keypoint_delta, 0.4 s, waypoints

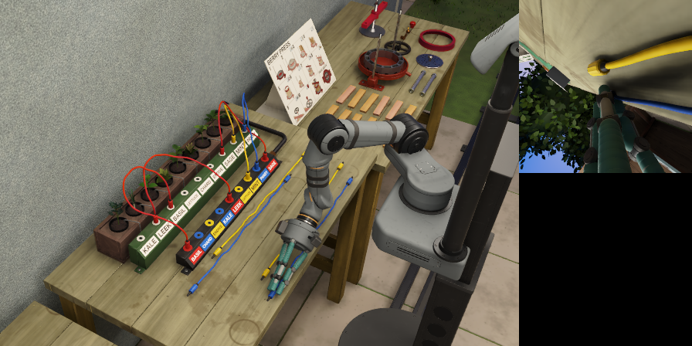R 89 1397 1114, -43 48 -76, 24 88 42, 16. Base. Camera 1417, 2 66 76, 100 -3 0

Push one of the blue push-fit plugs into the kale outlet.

R475445518523538510513517512 B500500500
